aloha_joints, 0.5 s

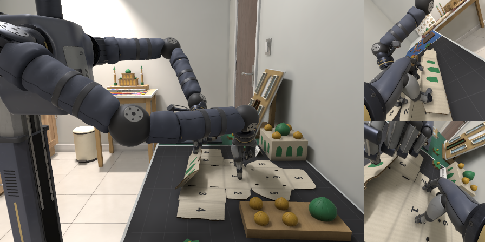R joints 57 6 -55 49 77 -66 -60, 617 18 16, 2 1 -100, 8 100 1, 81, tips 10 -5 123, 23 90 126, 6 92 124, -10 41 65, -21 39 59. L joints 95 36 -135 98 23 21 52, 477 46 56, 5 -37 -93, -11 92 -37, 38, tips 17 -10 115, 15 -84 116, 6 -43 74, -10 -40 66, -21 -39 60. Torso joints 677. Base. Camera 532 -797 378, -12 96 -24, 99 11 -2
[1.653, 0.630, -2.353, 1.707, 0.396, 0.367, 0.906, 0.40, 0.017, -0.010, 0.115, 0.015, -0.084, 0.116, 0.006, -0.043, 0.074, -0.010, -0.040, 0.066, -0.021, -0.039, 0.060, 0.999, 0.110, -0.953, 0.858, 1.352, -1.160, -1.041, 0.84, 0.010, -0.005, 0.123, 0.023, 0.090, 0.126, 0.006, 0.092, 0.124, -0.010, 0.041, 0.065, -0.021, 0.039, 0.059, 0.677, 0.000, 0.000, 0.000]

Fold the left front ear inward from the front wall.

[1.608, 0.793, -2.287, 1.962, 0.396, 0.151, 0.825, 0.41, 0.014, -0.009, 0.115, 0.015, -0.083, 0.116, 0.006, -0.044, 0.074, -0.010, -0.040, 0.066, -0.021, -0.038, 0.061, 0.988, 0.096, -0.957, 0.811, 1.354, -1.155, -1.067, 0.81, 0.015, 0.000, 0.125, 0.024, 0.093, 0.126, 0.007, 0.090, 0.125, -0.010, 0.041, 0.064, -0.021, 0.039, 0.058, 0.676, 0.000, 0.000, 0.000]
